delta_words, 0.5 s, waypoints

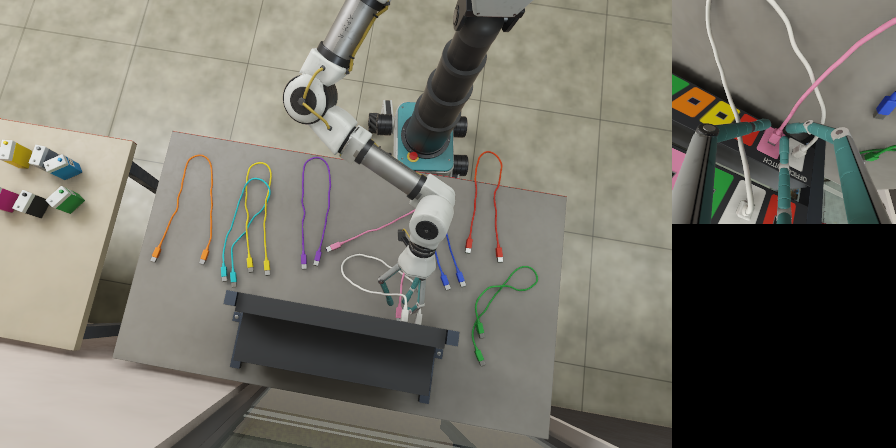R 165 1138 23, -10 81 -58, 98 0 -17, 22, tips 0 -29 198, 10 4 198, -10 6 199. Base. Camera 1218, 0 98 20, 100 0 0

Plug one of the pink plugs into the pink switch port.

R right 0 close 22t500518501i490496498m514491495 B500500500
